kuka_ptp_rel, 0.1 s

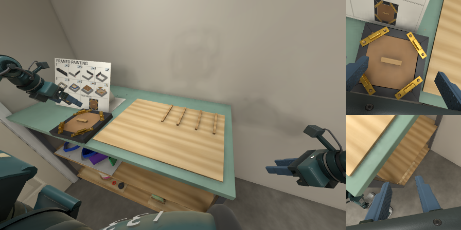R joints 51 73 -54 129 -101 63 5, 414 -217 87, 36 40 -85, 73 -68 -1, 40. L joints 90 102 -80 91 -85 71 -8, 390 621 171, 49 2 -87, 7 -100 1, 110. Torso joints 381. Base. Camera 110 28 461, 74 26 -62, 33 -94 0

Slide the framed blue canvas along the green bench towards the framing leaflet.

R: PTP_REL {A1 0.19, A2 -0.02, A3 0.11, A4 0.01, A5 0.20, A6 0.22, A7 0.02}
L: PTP_REL {A1 2.10, A2 0.13, A3 0.12, A4 0.78, A5 -0.53, A6 2.14, A7 0.75}
SET_torso({t1 -1.5})
